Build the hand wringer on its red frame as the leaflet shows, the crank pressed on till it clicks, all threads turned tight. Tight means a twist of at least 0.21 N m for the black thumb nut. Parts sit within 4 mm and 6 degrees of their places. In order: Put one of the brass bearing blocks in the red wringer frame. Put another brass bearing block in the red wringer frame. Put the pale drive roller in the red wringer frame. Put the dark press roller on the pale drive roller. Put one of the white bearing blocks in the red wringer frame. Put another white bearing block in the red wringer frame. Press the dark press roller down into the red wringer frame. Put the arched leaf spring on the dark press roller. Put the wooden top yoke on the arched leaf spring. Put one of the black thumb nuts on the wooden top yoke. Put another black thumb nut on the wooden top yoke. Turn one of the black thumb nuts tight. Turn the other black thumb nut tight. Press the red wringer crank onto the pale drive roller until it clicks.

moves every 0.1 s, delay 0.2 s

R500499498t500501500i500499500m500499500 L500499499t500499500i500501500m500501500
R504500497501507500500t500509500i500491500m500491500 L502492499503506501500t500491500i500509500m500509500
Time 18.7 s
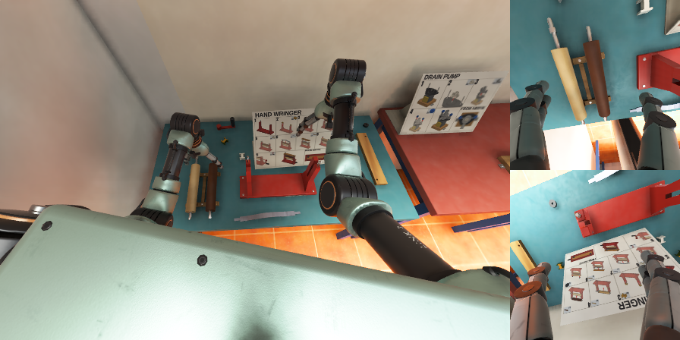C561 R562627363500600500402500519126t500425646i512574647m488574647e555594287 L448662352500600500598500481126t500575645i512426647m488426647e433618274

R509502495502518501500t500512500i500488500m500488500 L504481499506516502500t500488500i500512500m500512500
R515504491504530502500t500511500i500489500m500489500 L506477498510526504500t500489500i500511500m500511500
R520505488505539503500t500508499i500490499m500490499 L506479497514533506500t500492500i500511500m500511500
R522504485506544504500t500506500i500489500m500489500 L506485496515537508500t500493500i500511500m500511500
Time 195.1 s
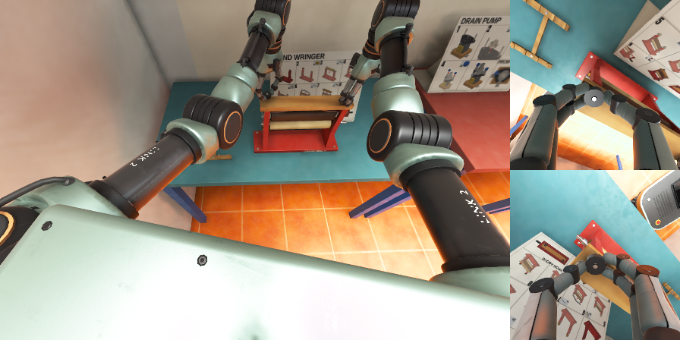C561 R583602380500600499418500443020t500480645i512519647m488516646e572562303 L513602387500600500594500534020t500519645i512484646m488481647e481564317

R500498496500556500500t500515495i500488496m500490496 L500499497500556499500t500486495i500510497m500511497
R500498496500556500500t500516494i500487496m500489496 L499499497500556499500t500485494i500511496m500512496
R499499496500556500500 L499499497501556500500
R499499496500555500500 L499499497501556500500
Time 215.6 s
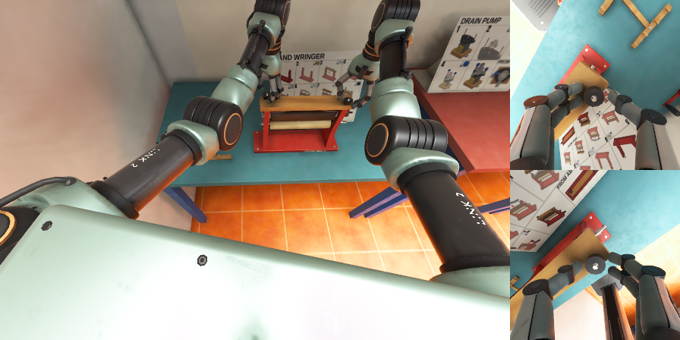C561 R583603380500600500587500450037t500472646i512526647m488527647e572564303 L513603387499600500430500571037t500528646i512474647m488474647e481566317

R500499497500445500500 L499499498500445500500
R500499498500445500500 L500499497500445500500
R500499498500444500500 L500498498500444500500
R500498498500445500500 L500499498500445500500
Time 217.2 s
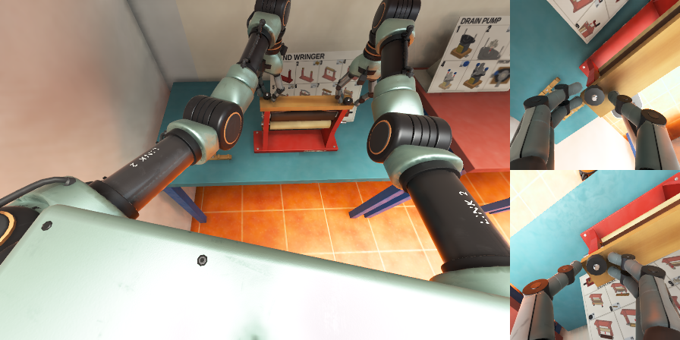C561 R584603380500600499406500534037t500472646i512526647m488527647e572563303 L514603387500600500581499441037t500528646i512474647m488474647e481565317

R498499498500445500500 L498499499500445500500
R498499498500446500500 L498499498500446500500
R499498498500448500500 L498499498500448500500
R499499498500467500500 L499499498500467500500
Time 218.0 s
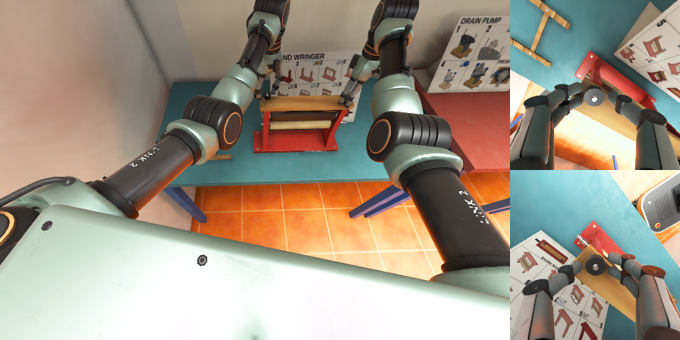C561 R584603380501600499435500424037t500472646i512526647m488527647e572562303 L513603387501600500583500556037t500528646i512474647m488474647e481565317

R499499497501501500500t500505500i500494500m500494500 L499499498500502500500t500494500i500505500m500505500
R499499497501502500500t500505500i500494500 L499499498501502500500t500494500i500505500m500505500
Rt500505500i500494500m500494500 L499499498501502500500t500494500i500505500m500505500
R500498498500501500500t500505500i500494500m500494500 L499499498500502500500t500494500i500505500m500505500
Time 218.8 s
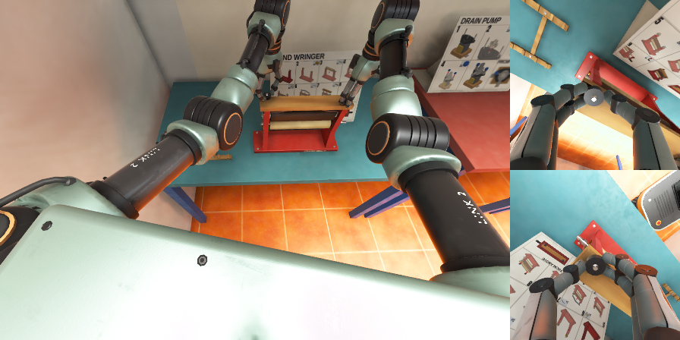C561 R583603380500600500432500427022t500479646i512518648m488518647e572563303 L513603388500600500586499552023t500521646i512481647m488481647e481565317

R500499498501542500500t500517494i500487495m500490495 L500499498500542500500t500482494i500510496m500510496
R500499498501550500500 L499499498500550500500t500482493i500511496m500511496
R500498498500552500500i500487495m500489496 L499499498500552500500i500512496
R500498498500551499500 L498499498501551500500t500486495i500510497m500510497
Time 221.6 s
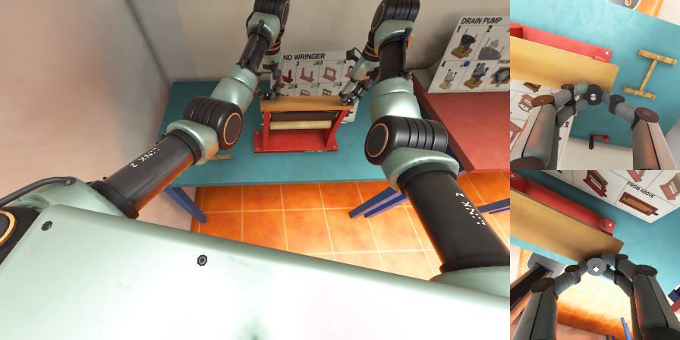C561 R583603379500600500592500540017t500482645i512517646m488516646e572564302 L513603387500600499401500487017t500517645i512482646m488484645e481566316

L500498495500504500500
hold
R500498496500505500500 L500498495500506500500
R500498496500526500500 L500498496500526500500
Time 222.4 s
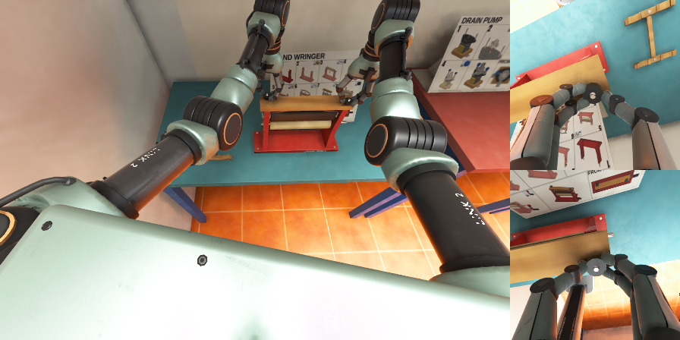C561 R583603379500600500598500483018t500482645i512516646m488517646e572564302 L513603387500600500410500544015t500516644i512480646m488487645e481565316

Lt500466480i500534483m500519490
R499498495 Lt500474486i500527488m500514493
L497498491499499501500t500491496i500510497m500505498
L497498490499497501500t500501500i500499500m500499500
L496498489499496500500t500502500i500498500m500498500
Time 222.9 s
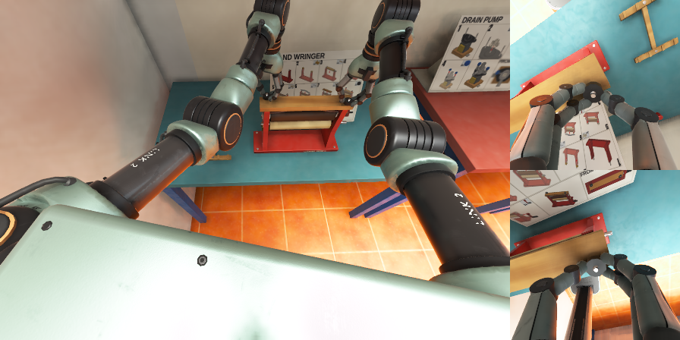C561 R583603379500600500597500478018t500481645i512516646m488517646e571565301 L513603387500600500413500549015t500516644i512480646m488488645e481566315

L496498489499495500500t500502500i500497500m500497500
L496498488499492501500t500503500i500496500m500496500
L496498488499488501500t500507500i500494500m500489500
L497498488498474500500t500508500i500497500m500487500
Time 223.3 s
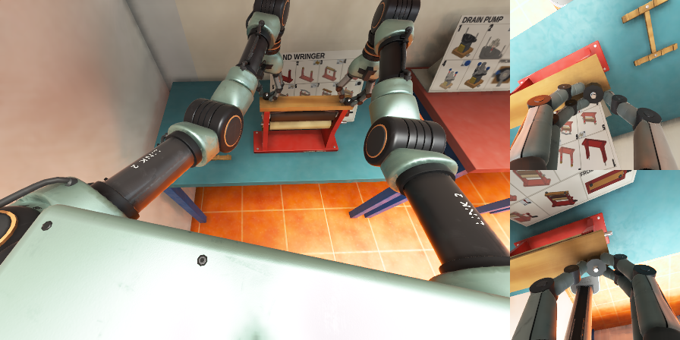C561 R583603379500600500597500478018t500481645i512515646m488517646e571565301 L513603386500600500409500542022t500520645i512477647m488485646e481567315

L497498494500460500500m500489500
L498499497500454500500t500502500m500495500
L499499497500453500500m500500501
L500498497500453500500
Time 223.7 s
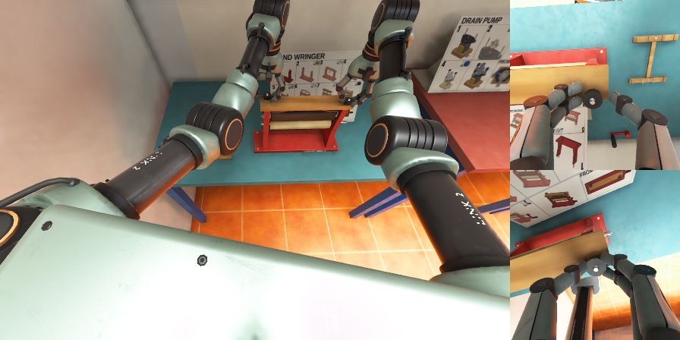C561 R583603380500600500597500477017t500482645i512516647m488517646e572564302 L512603385500600499400500498038t500528645i512473647m488472646e481568315

L500498497500457500500
L500498497500472500500
hold
R499498495 L499498498500498500500
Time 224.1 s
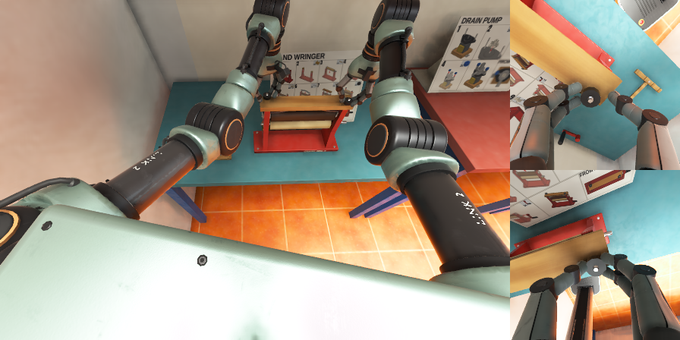C561 R583603380500600500597500477017t500482645i512516647m488516646e572564302 L513603385500600499421500438038t500528645i512473647m488473647e482568315

hold
hold
L499499497501501500500t500497501i500504500m500505500
L499499497501502500500t500496501i500505500m500506500
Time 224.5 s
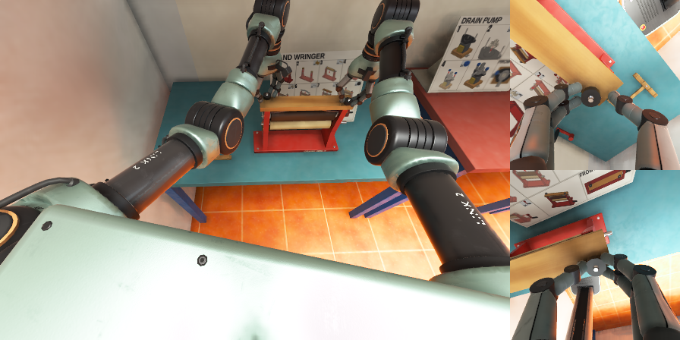C561 R583603380500600500597500477017t500482645i512516647m488516646e572564302 L513603385500600499424499435038t500528645i512473647m488473647e482568315

L499498497500502500500t500495500i500505500m500502500
L499498497500502500500t500494500i500505500m500500499
Lt500494500i500505500m500500499
L499499496500502500500t500495500i500505500
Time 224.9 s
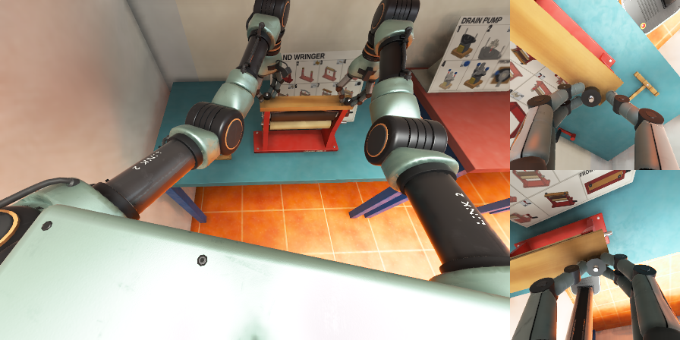C561 R583603380500600500597500477017t500481645i512516647m488516646e572564302 L513603385500600499422500437030t500524646i512478647m488474647e482568315

L499498496500505500500t500494500i500501500
L499498497501507500500t500494500
L499498497501505500500t500494500
Lt500495498i500506498m500505499
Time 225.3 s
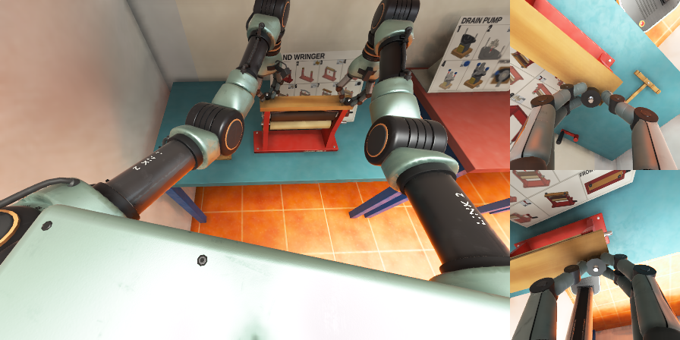C561 R583603380500600500597500477017t500481645i512516647m488516646e572564302 L513603385500600499418500442022t500516646i512480647m488474647e482569315

Lt500483492i500516495m500515496
L499499498t500473483i500525489m500524491
L499498498500504500500t500468479i500528487m500528489
L498498498500524500500t500467479i500528487m500529489
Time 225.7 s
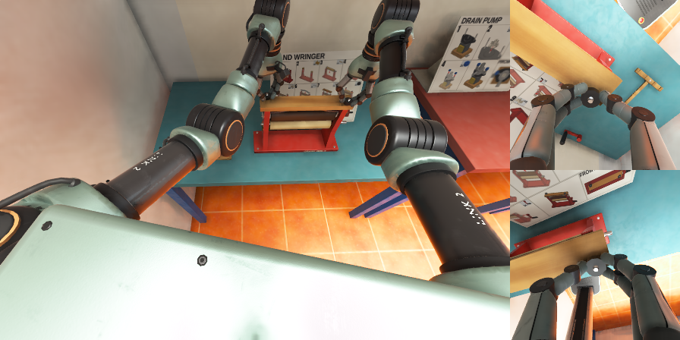C561 R583603380500600500597500477017t500481645i512516647m488516646e572564302 L513603385500600500417500444018t500514645i512482647m488475646e482569315

L498497498500542500500t500466478i500529486m500530488
L499497499501532499500i500521490m500531487
L499497500t500467478i500514493m500532486
Lt500469480i500506497
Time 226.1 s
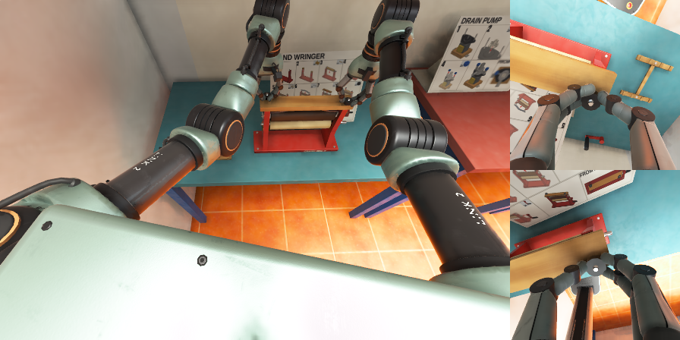C561 R583603380500600500597500477017t500482645i512516647m488516646e572564302 L512603384500600499402500481005t500511644i512503638m488474646e482569315

hold
Lt500476486i500504498m500526491
L501497501t500491496i500501499m500509498
L502497503t500501500i500499500m500499500
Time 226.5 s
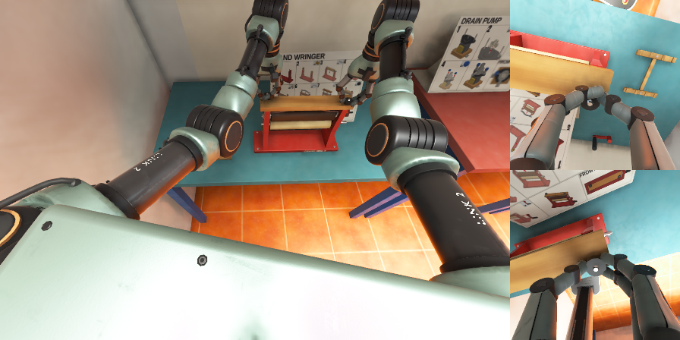C561 R584603380500600500597500477017t500482645i512516647m488516646e572564303 L512603384501600499402500482005t500511644i512504638m488474646e482569315

L502497503t500502500i500497500m500498500
R499498495499501501500 L502497504t500502499i500495501m500496500
L501498503501501500500t500501499i500494502m500495500
Lt500511500i500474508m500492500
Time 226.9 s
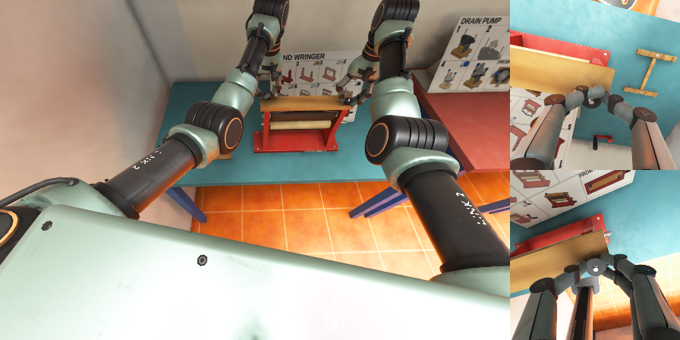C561 R583603380500600500597500477017t500482645i512516647m488516646e572564303 L513603385500600499401500483010t500516645i512504637m488473647e481568316

Lt500513500i500464510m500496500
Lt500512500i500456511m500499500
Lt500504500i500451510m500502500
Li500448509m500504500
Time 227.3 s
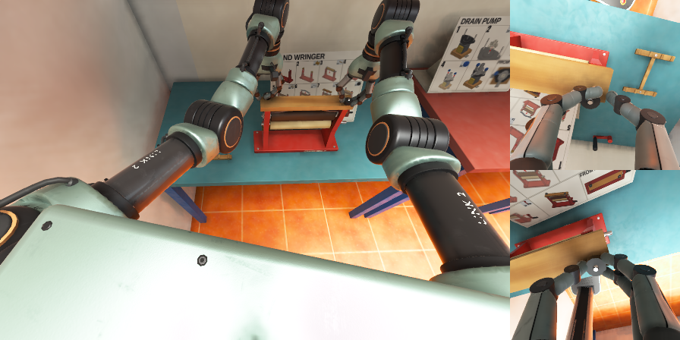C561 R584603380500600500597500477017t500482645i512516647m488516646e573564303 L512603385500600498401499484026t500527645i512500637m488467647e482567316

Li500445507m500505500
Li500444506m500505500
Li500484501m500503500
Li500518501
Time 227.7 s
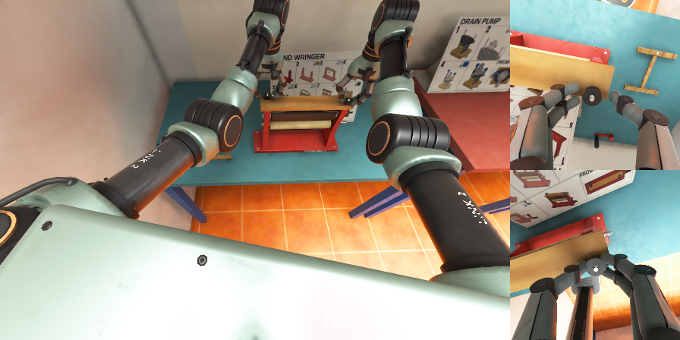C561 R583603380500600500597500477017t500481645i512516647m488516646e572563303 L513603387500600499401500484048t500529645i512457647m488471647e481567316

Li500528501
Li500521500
Li500511499
Li500505499
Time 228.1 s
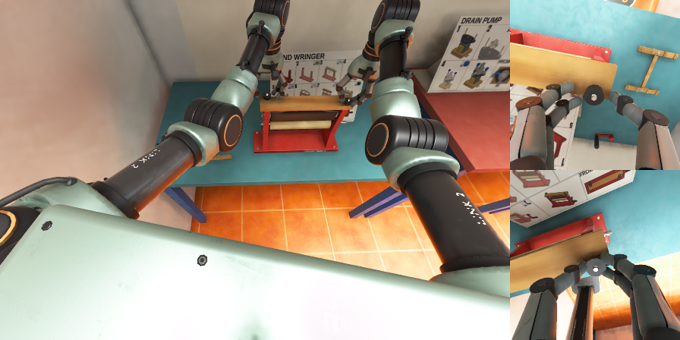C561 R583603380500600500597500477017t500482645i512516647m488516646e572564302 L513603386500600499401500484043t500529645i512465648m488473647e481566316

hold
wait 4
L499498496500501500500t500496501i500505500m500505500
hold
L500498497500501500500t500496500i500505500m500505500
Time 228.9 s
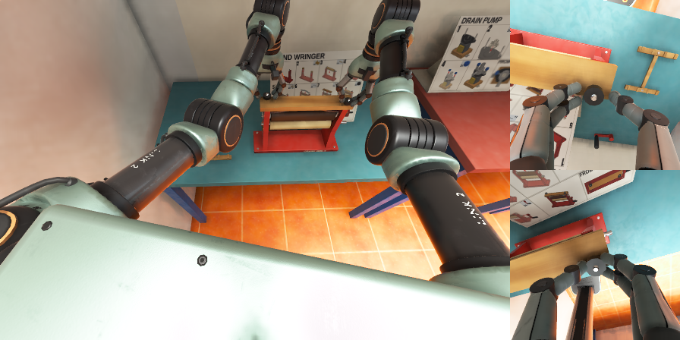C561 R583603380500600500597500477017t500482645i512516647m488516646e572564302 L513603386500600499401500484039t500529645i512472647m488473647e481567316

L500498497501501500500t500495500i500505500m500505500
L499498497501501500500t500494500i500505500m500505500
L499499497500502500500i500505500m500505500
L499499497500503500500t500500499i500505500m500505500
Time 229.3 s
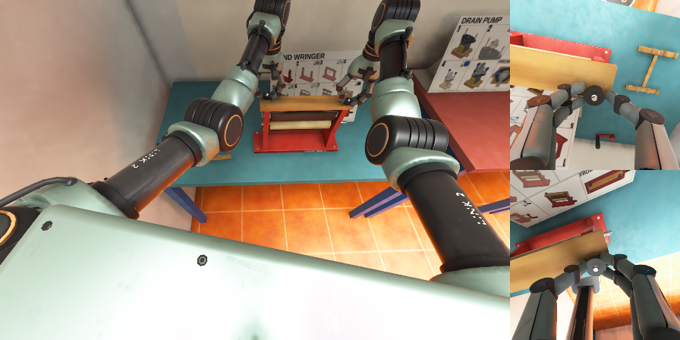C561 R583603380500600500597500477017t500482645i512516647m488516646e572564302 L513603386500600500401500485029t500524645i512478647m488478647e481567316

L499499497500506500500t500501500i500502500m500500499
L499499497500513500500t500484494i500510496m500510496
L498499497500518500500t500470486i500520491m500520491
L498498497501513500500t500462478i500528486m500528487
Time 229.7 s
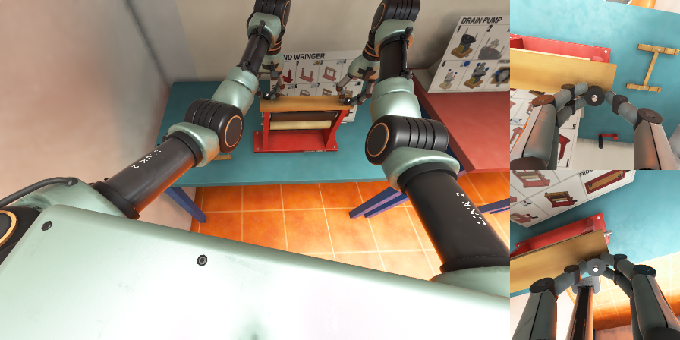C561 R583603380500600500597500477017t500481645i512516647m488516646e572564302 L513603386500600500400500491024t500523646i512482647m488482647e481567316

Lt500465479m500528487
L500498496t500466480m500529487
hold
L500498496500503500500
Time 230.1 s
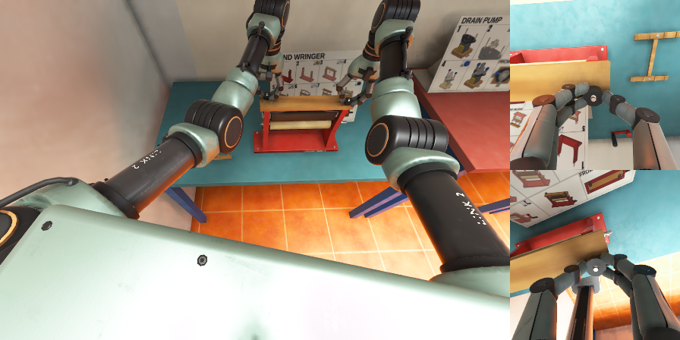C561 R583603380500600500597500477017t500482645i512516647m488516646e572564302 L513603386500600500400500508017t500517644i512484646m488483646e481567315

L500498497500514500500
L500498497500524500500
L500498496500519500500
hold
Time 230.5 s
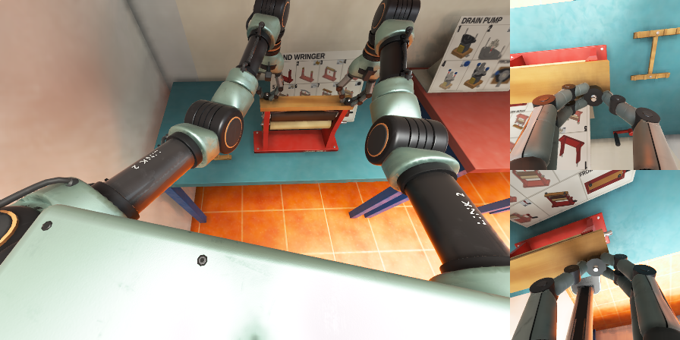C561 R583603380500600500597500476017t500482645i512516647m488516646e572564302 L513603386500600500401500516017t500518644i512484646m488483646e481567315

hold
hold
R499497495t500520491i500485494m500484494 L499497495t500481492i500515494m500514495
Rt500501500i500499500m500499500 Lt500501500i500501500m500501500
Rt500499500i500501500m500501500 Lt500502500i500499500m500499500
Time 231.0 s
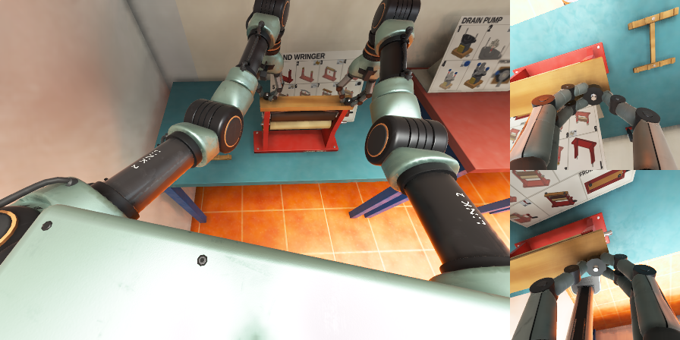C561 R583603379500600500597500476017t500481645i512516647m488516646e572564302 L513603386501600500404500530017t500518644i512483646m488484646e481567315

R499495495t500498500i500503500m500503500 L499495494t500502500i500498500m500497500
R498486495t500498500i500503500m500504500 L499487494t500502500i500497500m500496500
R499474497501500500500t500493500i500509500m500509500 L498477498501501500500t500507500i500492500m500492500
R503461503506498499500t500489500i500513499m500512500 L496469507505499497500t500509500i500491500m500491500
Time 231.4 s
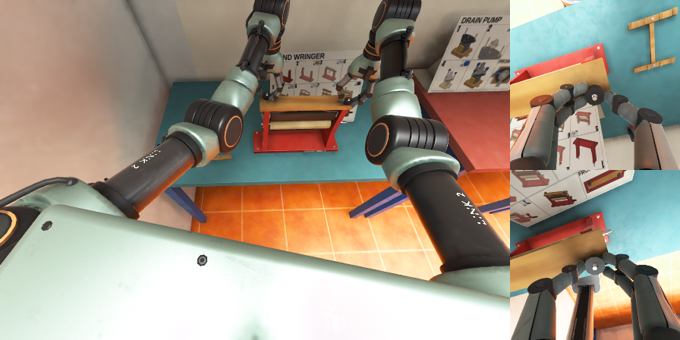C561 R583602379499600499597500476024t500478646i512519647m488519647e572564302 L513602386500600500405500531024t500522645i512481646m488480647e481567316

R507451508512496498500t500492500i500510500 L492468516510496494500t500507500
R509443509519493497500 L482483526516493491500t500503500
R510439507524491495500i500502500 L472503530521491490500
R508438501525490492500 L463518526523490490500
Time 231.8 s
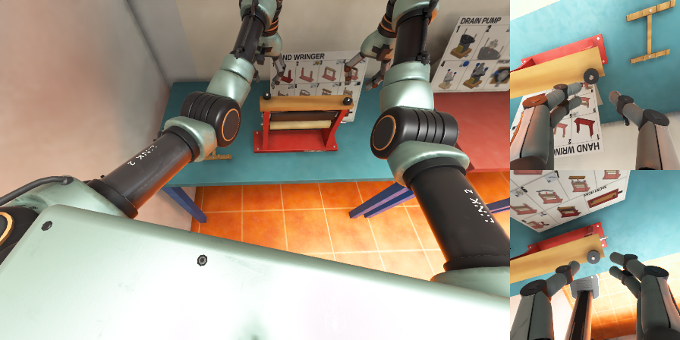C561 R586581383502599517598502482045t500468646i512530647m488530647e573561303 L510590394508599515404504526041t500530645i512472646m488472647e478566318

R505436495525489490500 L458524520524491491500
R502437487525488488500 L455527511523491494500
R500440482524489487500 L456525501522492496500
R499442476524489485500 L459523491522493497500
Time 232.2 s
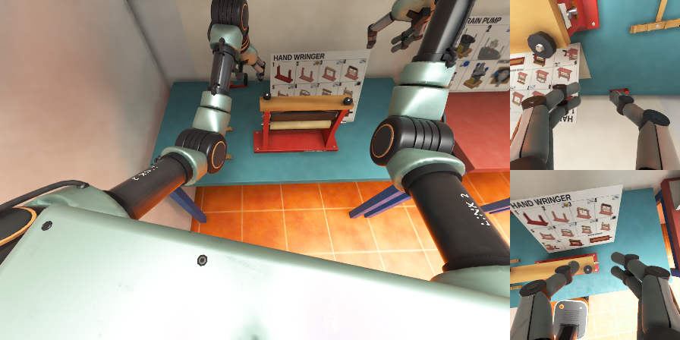C561 R589557383508587549600494495046t500468646i512531647m488531647e575564302 L495598403516588544402509516041t500530645i512471646m488471647e471584312

R497443471523489483500 L462520483522495499500
R495446466522490482500 L466515475521496500500
R494448462522491480500 L469512469519497500500
R494451460521492479500 L476507464518499499500
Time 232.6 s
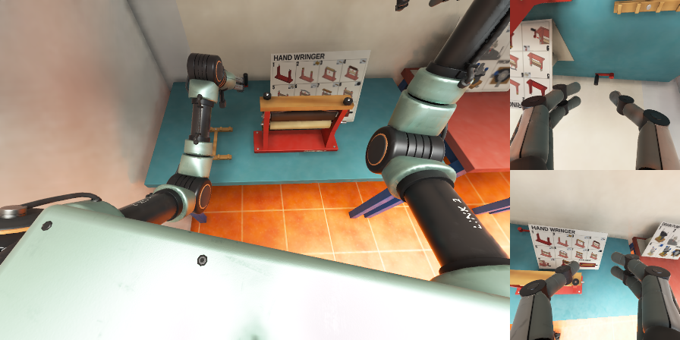C561 R588528371516557580594466506046t500468646i512531647m488531647e574570301 L476608398513566574401508510041t500530645i512471646m488471647e456612288

R495452459520494477500 L481504460518501499500
R496454458520496476500 L486500455517502499500
R496454458519497475500 L490499452515502499500
R496453458518498474500 L493498451514503500500
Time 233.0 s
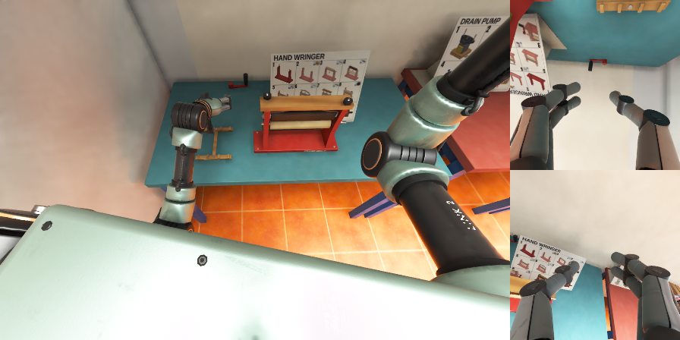C561 R587509357521528594579439501046t500468646i512531647m488531647e573572300 L468609384514547587401507512041t500530645i512471646m488471647e447620269

R498452459517500474500 L496498451513504500500
R498450461517503474500 L497500454512504501500
R498449463515504476500 L498501460511504504500
R498453467513505480500 L497503470508504506500
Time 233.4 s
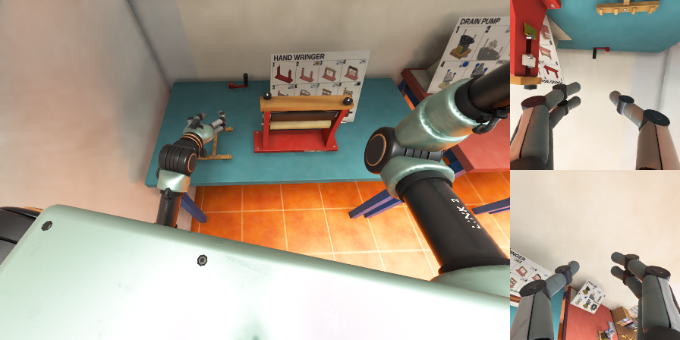C560 R585488339523493597550415482046t500468646i512531647m488531647e574570301 L466608364518528594402504518041t500530645i512471646m488471647e439622240

R500459471511505485500 L498503479506503506500
R500468478509504490500 L499502490503501504500
R500477484506503494500 L499501497501500502500
R500488491
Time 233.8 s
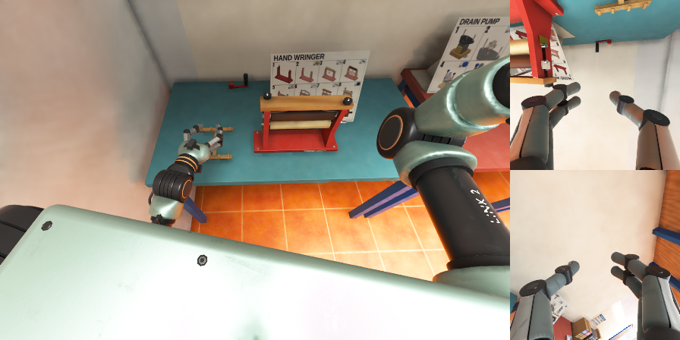C560 R585469326524469592524410463046t500468646i512531647m488531647e576560304 L465609352521519596403494523041t500530645i512471646m488471647e434617222

L500500499
R499499499501500500500
hold
R500499498
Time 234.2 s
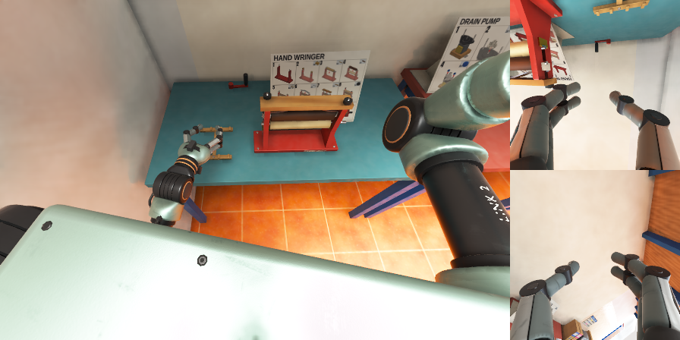C560 R585464323525465590520411460046t500468646i512531647m488531647e577555305 L465610352521519596403493523041t500530645i512471646m488471647e434617221

hold
hold
L500499500
L500500501
hold
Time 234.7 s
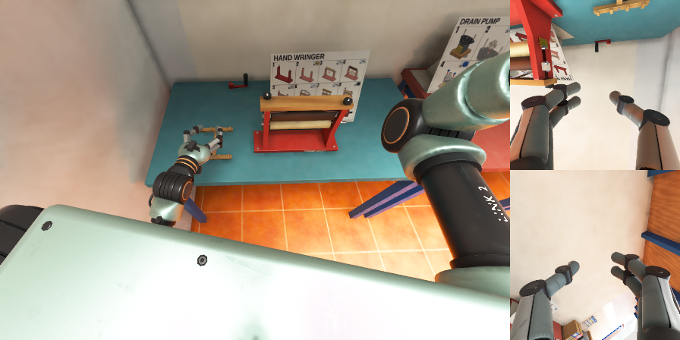C560 R585464323525464590520411459046t500468646i512531647m488531647e576556305 L465610352521519596403493522041t500530645i512471646m488471647e434617221

hold
L500499499
B502500502
B509498508
B518497515
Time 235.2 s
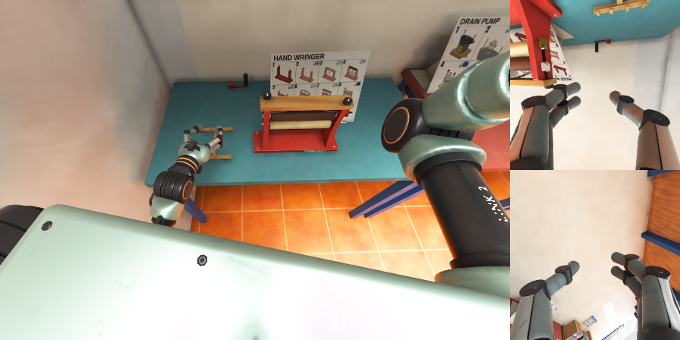C560 R585464323525464590520411459046t500468646i512531647m488531647e576556305 L465610353521519596403493523041t500530645i512471646m488471647e434617221

B527496522
B536495529
B544494537
B551493542
